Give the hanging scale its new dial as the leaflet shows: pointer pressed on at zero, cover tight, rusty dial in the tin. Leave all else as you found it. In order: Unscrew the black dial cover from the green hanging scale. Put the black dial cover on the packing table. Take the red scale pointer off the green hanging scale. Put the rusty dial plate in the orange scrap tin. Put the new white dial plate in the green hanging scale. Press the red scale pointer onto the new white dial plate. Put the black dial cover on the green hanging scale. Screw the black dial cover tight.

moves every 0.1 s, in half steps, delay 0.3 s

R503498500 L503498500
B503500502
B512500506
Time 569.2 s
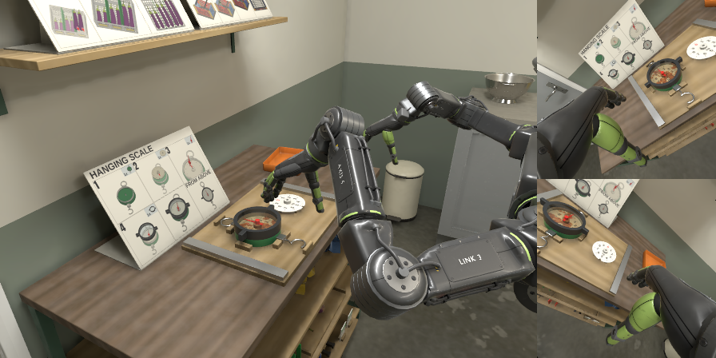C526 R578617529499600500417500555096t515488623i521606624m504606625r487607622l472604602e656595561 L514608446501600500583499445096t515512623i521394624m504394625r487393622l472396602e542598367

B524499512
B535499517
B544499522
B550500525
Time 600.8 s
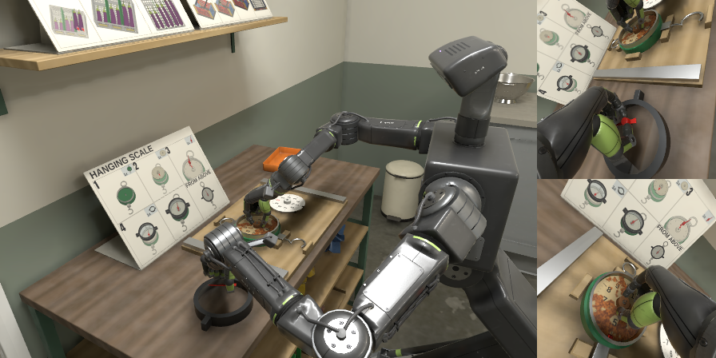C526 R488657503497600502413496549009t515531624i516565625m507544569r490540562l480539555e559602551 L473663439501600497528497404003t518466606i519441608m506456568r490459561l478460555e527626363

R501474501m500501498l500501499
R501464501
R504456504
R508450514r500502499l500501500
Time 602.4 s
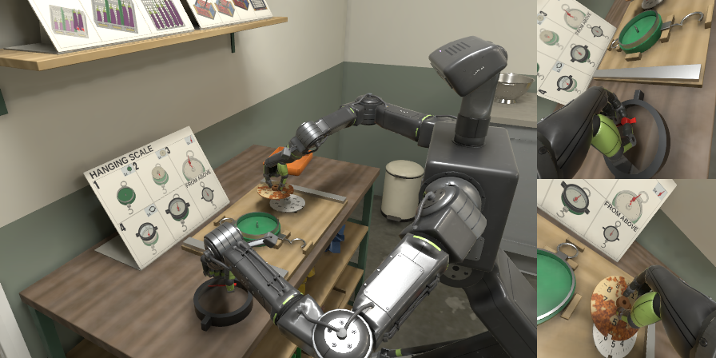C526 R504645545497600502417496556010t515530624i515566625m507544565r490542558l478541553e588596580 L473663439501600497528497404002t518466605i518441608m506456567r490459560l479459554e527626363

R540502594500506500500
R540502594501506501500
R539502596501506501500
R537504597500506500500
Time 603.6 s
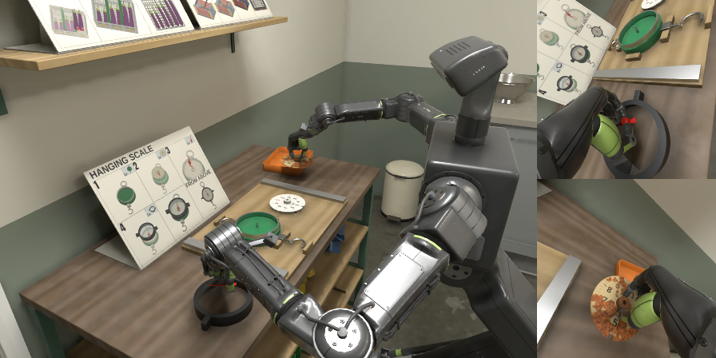C526 R524649610496600504427495568010t515530624i515565625m507544565r490542558l478541553e620599591 L473663439501600497528497404003t518466606i518441608m506456567r490458559l479459554e527626363

R473508581501514501500t501513496i502487496
R476502559503510503500
R484500535504506502500i502487496
R493498515
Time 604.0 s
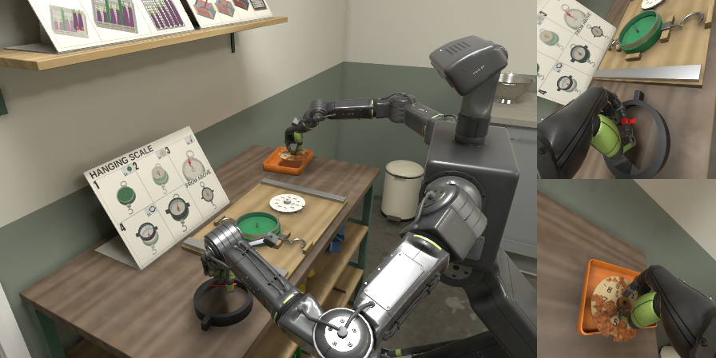C526 R520652631496600504434495575009t515531624i515565625m507545563r490543557l478542551e610600589 L473663439501600497528496404003t517466606i519441608m506456567r490458559l479459553e527626363

R500498503501502501500t501511497i501489497
Rt501506499i501494499
Rt501505499i501495499m500500501l501499500
Rr500500501l501499501
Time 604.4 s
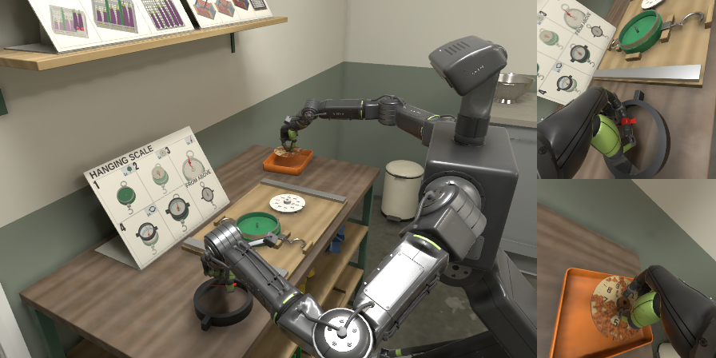C526 R517652639496600505438493578009t515531624i516565625m507544563r490543556l478542551e605601588 L473663439501600497528497404003t517466606i519441608m506456567r490458559l479459553e527625363

Rm500500502r500499501
R499496496
hold
R500496497
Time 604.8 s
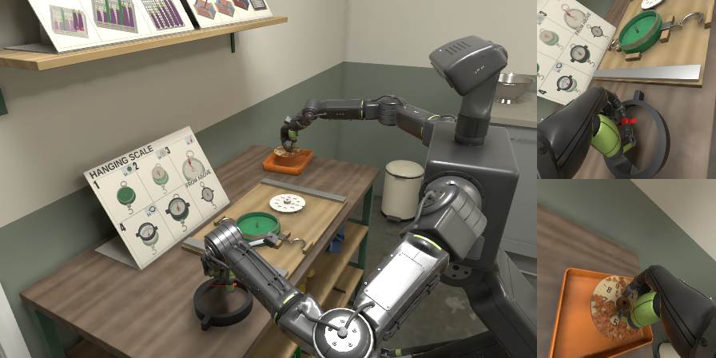C526 R517652639496600506438493578010t515530624i516566625m507544564r490543557l478541552e606601588 L473663439501600497528496404003t517466606i519441608m506456567r490458559l479459553e527625363

hold
hold
R500506494
R500520489
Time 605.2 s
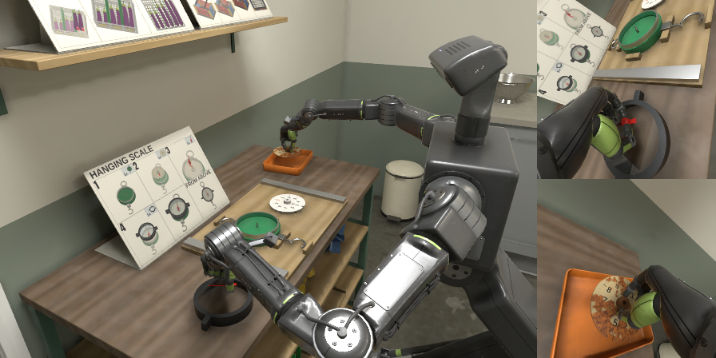C526 R517652638496600506438493578010t515530624i516566625m507544565r490542557l478541552e605601588 L473663439501600497528497404003t517466606i519441608m506456567r490458559l479459553e527625363

R500536489
R502546493
R502542496
R503530497
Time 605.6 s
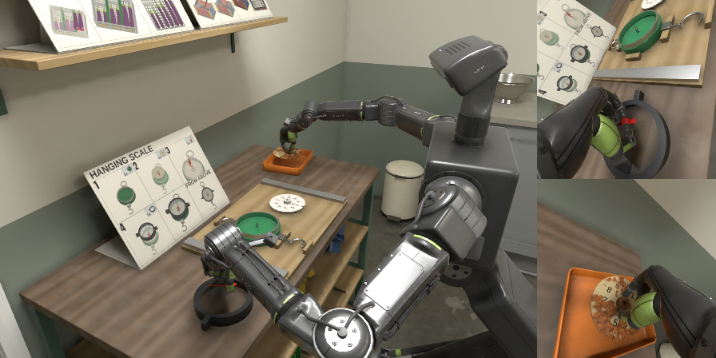C526 R516656637496600506438493578010t515530624i516566625m507544565r490542557l478541552e605602588 L473663439501600497528497404003t517466606i519441608m506456567r490458559l479459553e527625363

R503520497
R501514499
R501506499
R501500499
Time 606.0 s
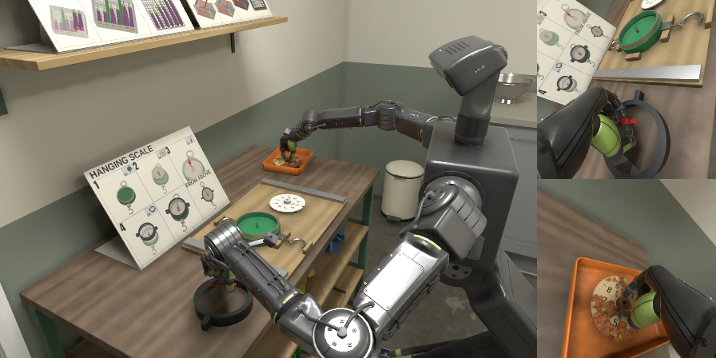C526 R516664636496600506438493578010t515530624i516566625m507544565r490542557l478541552e605606587 L473663439501600497528496404003t517466606i519441608m506456567r490458559l479459553e527625363

hold
hold
Rt500503499i500497499
Rt500499500i500499500
Rt500498500i500502500
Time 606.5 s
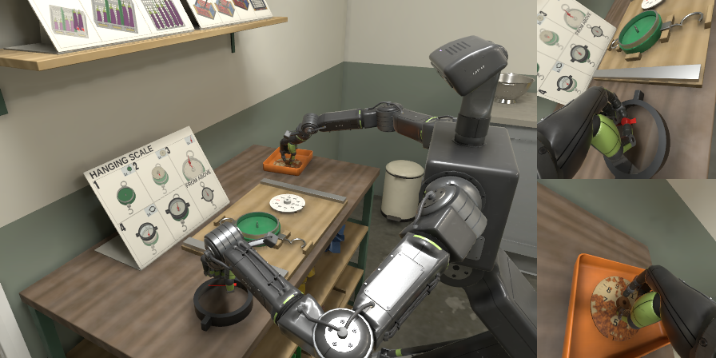C526 R516666636496600505438493578011t515530624i516567626m507544565r490542557l478541552e604606587 L473663439501600497528497404003t517466606i519441608m506456567r490458559l479459553e527625363

Rt500495500i500504500
Rt500492500i500507500m500499502r500500502l500500502
Rt500490501i500504500m500499505
Rt500491501m499500506r500497504l501497503
Rt500492501m499500506r500497504l501498503
R501492499t500490500i499503500r500498504l500499503
R501480499t500490500l500500502
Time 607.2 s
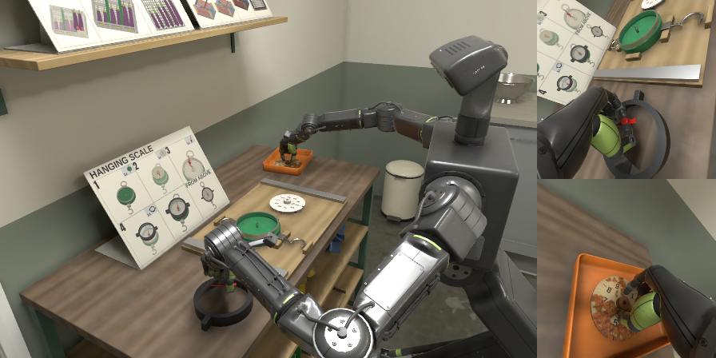C526 R516666636496600506438493578019t515524624i516573626m507543569r490542559l478541554e604606587 L473663439501600497528497404003t517466606i519441608m506456567r490458559l479459553e527625363

R503454497t500497500m500500501r500500502l500500502
R506424492500498500500t500503500m500500501
R515422472500494500500r500501501l500500502
R528444440499488499500t500503500r500501501
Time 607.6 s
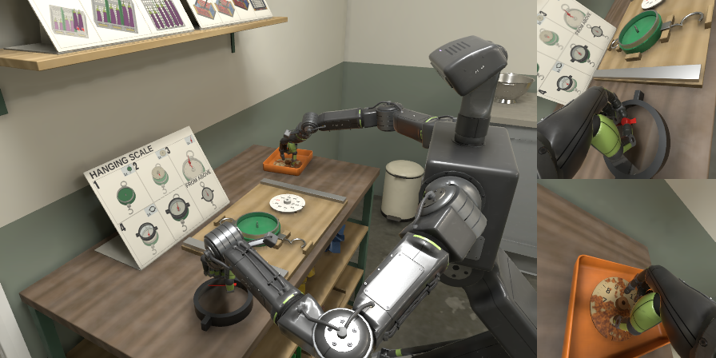C526 R516663636496600506438493578031t515514624i515575626m506543573r490539564l479539557e605604588 L473663439501600497528496404003t517466606i519441608m506456567r490458559l479459553e527626363

R539470416499482499500
R539488405499480499500t500501500
R532498400497482497500
R522500396497482497500
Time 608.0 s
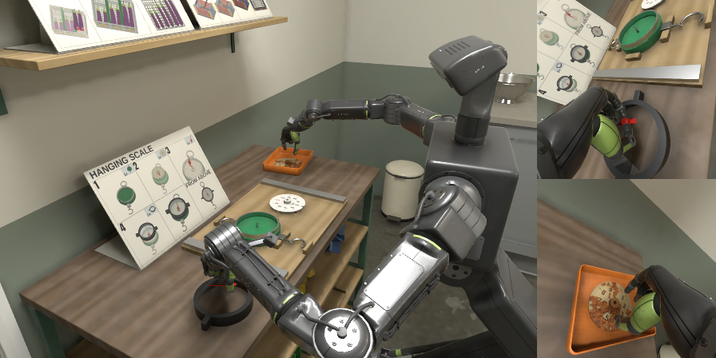C526 R520650627496600505433493574027t515517624i515576626m506543574r490540565l478539559e616599590 L473663439501600497528497404003t517466606i519441608m506456567r490458559l479459553e527625363

R509500394496484498500e513494502
R497500392497486500500e493494501
R484498391499488499500e469498496
R478498393499490499500e453500495
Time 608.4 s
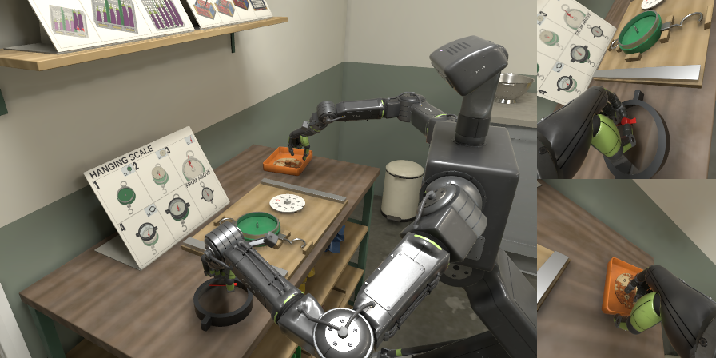C526 R526649605496600504423494564026t515518624i515576626m506543574r490540566l478539560e624599591 L473663439501600497528496404003t517466606i519441608m506456567r490458559l479459553e527625363

R473496396499492499500e446496493
R473496396499492499500
R474496395499492499500
R474496398499492499500
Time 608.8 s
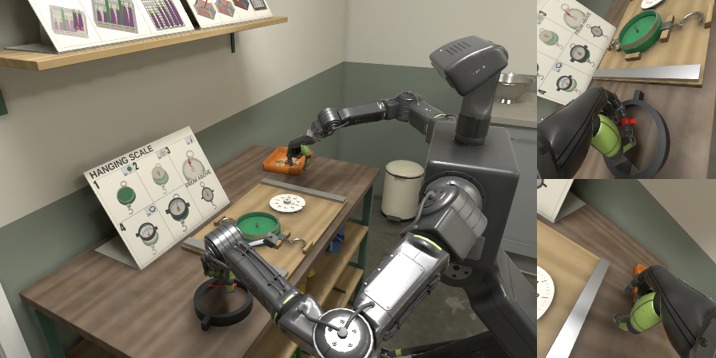C526 R522649582496600503418495558026t515518624i515576626m506543574r490540566l478539560e616598590 L473663439501600497528496404003t517466606i519441608m506456567r490458559l479459553e527626363

R474498400499492499500
R477500403499492501500
R482506426499494501500
R491516459500496500500
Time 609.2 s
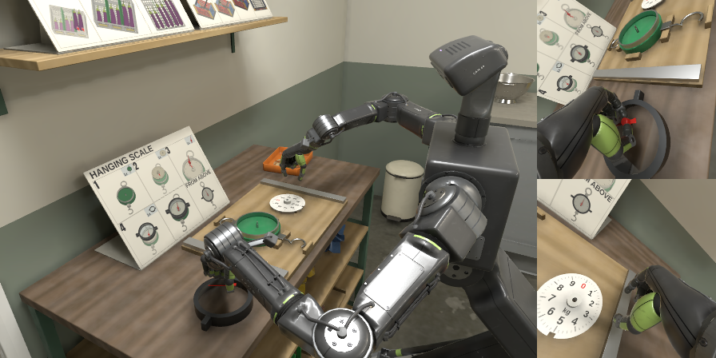C526 R516649559497600502415497553026t515518624i515576626m506543574r490540566l478539560e601598586 L473663439501600497528497404003t517466606i519441608m506456567r490458559l479459553e527625363

R499518484
hold
hold
hold
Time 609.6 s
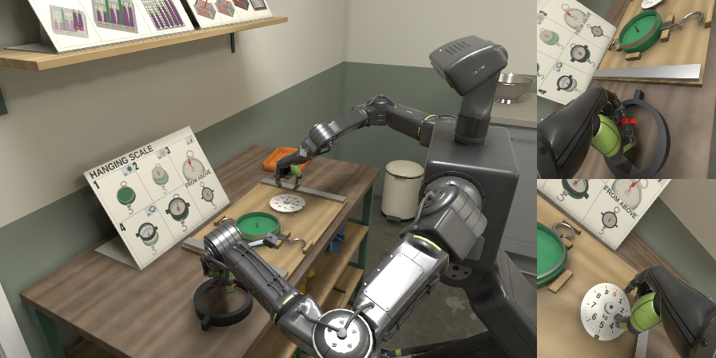C526 R512651546497600502413497549026t515518624i515576626m506543574r490540566l478539560e593600583 L473663439501600497528497404003t517466606i519441608m506456567r490458559l479459553e527625363

hold
hold
hold
R504500504
hold
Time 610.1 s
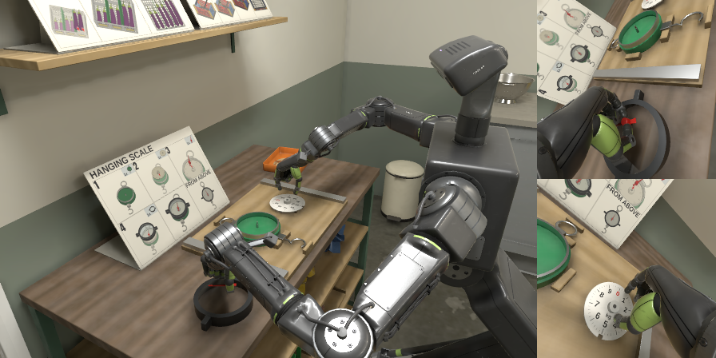C526 R512652545497600502413497549026t515518624i515576626m506543574r490540566l478539560e593600583 L473663439501600497528497404003t517466606i519441608m506456567r490458559l479459553e527625363

hold
hold
R501506499t500502500i500497500
R501516499t500507499i501492499m500500499r500500499l501500499
R501528499t500502500i500497500m500500501r500500501l501500500
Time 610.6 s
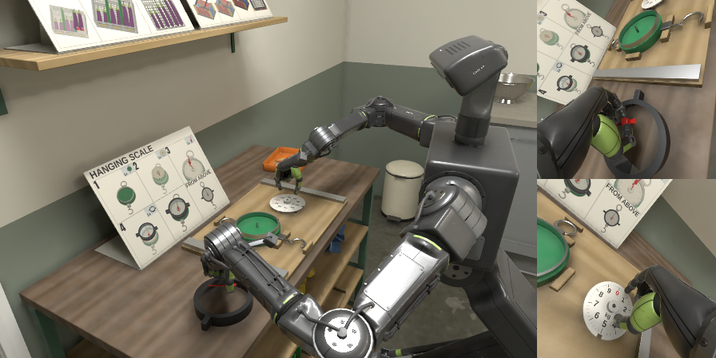C526 R512652546497600502413496549026t515518624i515576626m506543574r490540566l478539560e594600583 L473663439501600497528497404003t517466606i519441608m506456567r490458559l479459553e527625363

R501532499t500507499i500493499m500500499r500500499l500500499
R501528499t500501500i500498500m500500501r500500501l500500501
R501520499t500499500i500502500
R503510500
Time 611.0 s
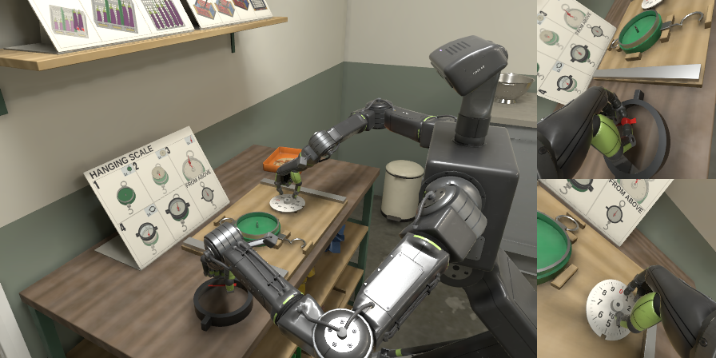C526 R512658546497600502413497549019t515523624i515570625m506543574r490540566l479539559e593602583 L473663439501600497528497404003t517466606i519441608m506456567r490458559l479459553e527625363

hold
hold
R503498500t500504500i500496500
hold
